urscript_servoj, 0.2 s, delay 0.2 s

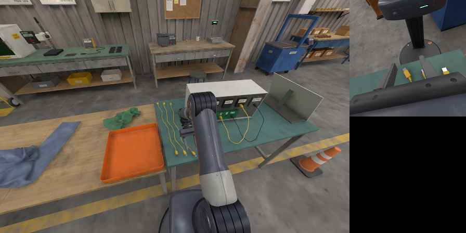R joints -10 63 70 -4 100 -3, 420 45 93, -77 -20 -60, -24 97 -2, 55. Torso joints 591. Base. Head 0 45. Camera 24 154 760, 71 0 -70, 0 -100 0
servoj([-0.1664, 1.0998, 1.2145, -0.0725, 1.7448, -0.0472])
rq_move(128)
set_torso([0.591])
set_base([0.000, 0.000, 0.0000])
set_head([-0.0007, 0.7806])

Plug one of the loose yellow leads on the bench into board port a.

servoj([-0.2290, 1.1637, 1.1828, -0.2322, 1.7255, -0.2009])
set_base([0.000, 0.000, -0.0001])
set_head([0.0014, 0.7803])
